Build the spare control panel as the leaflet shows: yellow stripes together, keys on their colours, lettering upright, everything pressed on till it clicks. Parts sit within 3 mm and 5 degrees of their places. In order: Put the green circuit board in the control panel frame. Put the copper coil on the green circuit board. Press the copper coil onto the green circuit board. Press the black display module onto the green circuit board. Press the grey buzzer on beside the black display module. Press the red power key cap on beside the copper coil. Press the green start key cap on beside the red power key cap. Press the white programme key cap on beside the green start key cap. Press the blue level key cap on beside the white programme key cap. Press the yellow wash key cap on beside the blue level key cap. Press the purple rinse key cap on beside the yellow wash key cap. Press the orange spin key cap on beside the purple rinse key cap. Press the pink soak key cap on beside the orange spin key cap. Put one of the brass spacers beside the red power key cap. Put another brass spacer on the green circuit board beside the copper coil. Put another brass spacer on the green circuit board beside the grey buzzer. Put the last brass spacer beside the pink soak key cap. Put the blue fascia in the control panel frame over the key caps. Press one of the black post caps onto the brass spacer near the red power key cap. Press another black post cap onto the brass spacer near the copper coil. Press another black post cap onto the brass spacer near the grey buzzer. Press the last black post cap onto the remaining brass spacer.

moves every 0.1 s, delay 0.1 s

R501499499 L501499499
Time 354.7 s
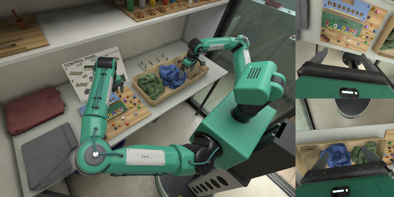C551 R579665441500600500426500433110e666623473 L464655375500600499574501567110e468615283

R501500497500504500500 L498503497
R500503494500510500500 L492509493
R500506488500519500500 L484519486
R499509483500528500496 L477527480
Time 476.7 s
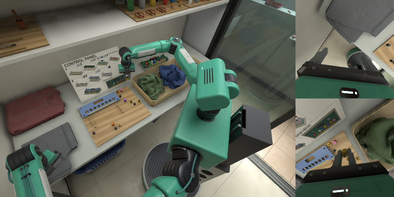C551 R475689446500600500597500525019e561639486 L407684287500600500541500591110e468631215

R513500556501517500500
R519500554501517501500
R525501552501516501500e530502507
R529502549500516500500e531502506
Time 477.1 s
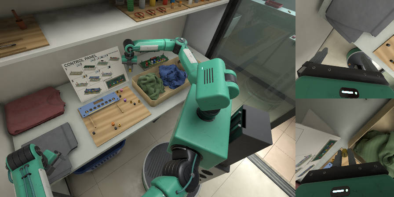C551 R479689473500600500600500498019e571641489 L407683287500600500541500591110e468631215

R532504547500517500500e531504505
R535506546500517500500e530506504
R536507545501517500500e530506503
R537507543501516500500e530504501
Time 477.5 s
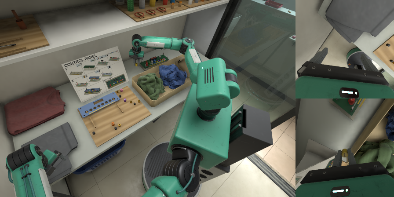C551 R492691493500600499597500475019e586643492 L407683287500600500541500591110e468631215

R538508542500516499500 Le498500503
R540508541500517500500
R540507540500517500500
R541510540501517500500
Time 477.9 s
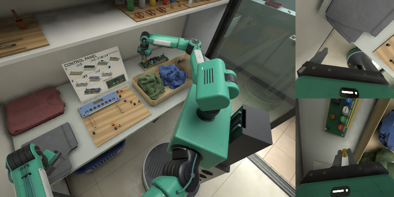C551 R507695511500600500588500452019e599644492 L407683287500600500541500591110e468631215

R540509540501516500500
R540509539501517500500
R540510539500517500500
R537514537500516499500
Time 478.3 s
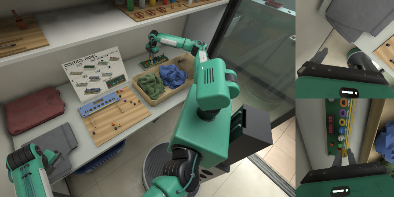C551 R524699528500600500574500432019e610647491 L407683287500600500541500591110e468631215

R533518533500515500500
R523520521501512500500
R513519510501508500500
R504512503501504500500
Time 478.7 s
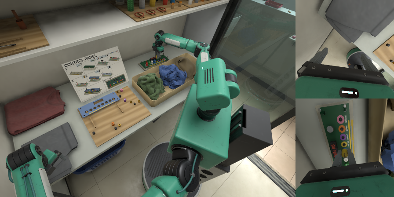C551 R537707542500600499558500418019e615649490 L407683287500600500541500591110e468631215

hold
R500499498500500500500
hold
hold
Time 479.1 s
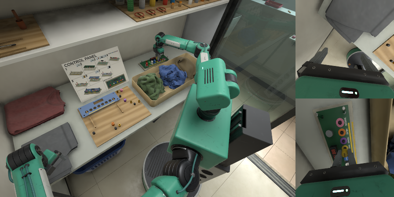C551 R538710543500600500555500416019e615649490 L407683287500600500541500591110e468631215

hold
R500498499
R499498498
hold
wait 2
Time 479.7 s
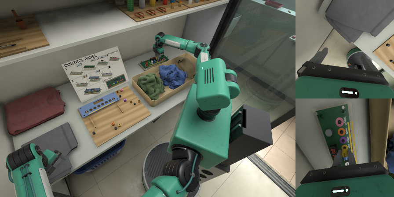C551 R538710542500600500555500416019e615649490 L407683287500600500541500591110e468631215

R501504499
R501508499
R501509499
R500506499
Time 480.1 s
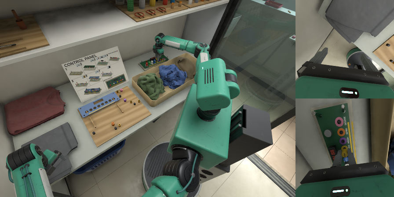C551 R538712542500600500555500416019e615650490 L407683287500600500541500591110e468631215

R500506499
R501506499
R501507499
R501506499
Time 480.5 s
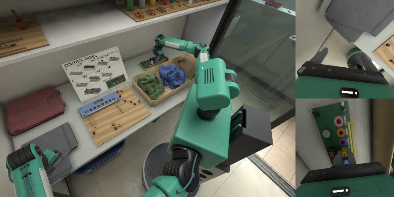C551 R538715542500600500555500416019e615650490 L407683287500600500541500591110e468631215

R500506499
R501507499
hold
R501506499
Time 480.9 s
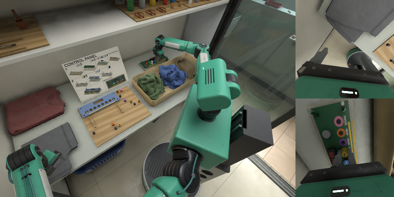C551 R538716542499600501555501416019e615650490 L407683286500600500541500591110e468631215

R501504499
R501501499
R501498499
R500495499
hold
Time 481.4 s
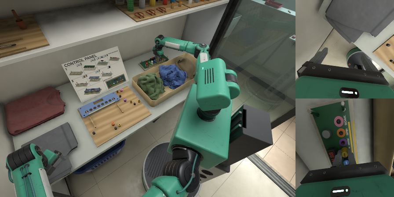C551 R538716542500600500555500416019e615650490 L407684287500600500541500591110e468631215

hold
hold
R501499499
R501501499500501500511
R501501499
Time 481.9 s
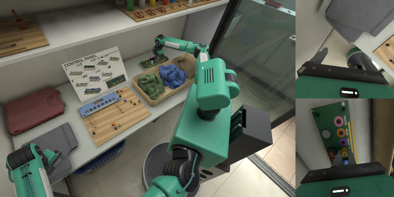C551 R538715543500600500555500416019e615650490 L407683287500600500541500591110e468631215

hold
hold
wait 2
R500487499
R499475498500498500500
